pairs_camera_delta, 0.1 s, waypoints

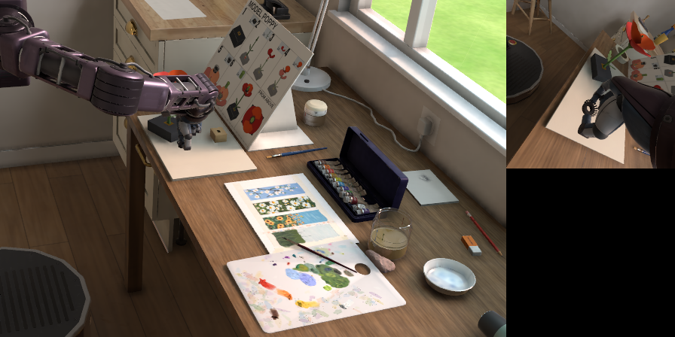R -166 -53 1861, -6 90 43, -28 -43 86, 14, tips 14 21 90, 15 57 91, 6 36 55, -8 34 50, -18 34 45. Base. Camera 992, 10 -85 -51

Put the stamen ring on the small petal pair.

position x=+0 y=-97 z=-22 rotation rx=+1.0 ry=-7.4 rz=-4.5 grip=-14 thumb thumb_x=+0 thumb_y=+3 thumb_z=-1 index index_x=+0 index_y=-4 index_z=-1 middle middle_x=+0 middle_y=+1 middle_z=-2 ring ring_x=-1 ring_y=+1 ring_z=-2 little little_x=+0 little_y=+1 little_z=-2
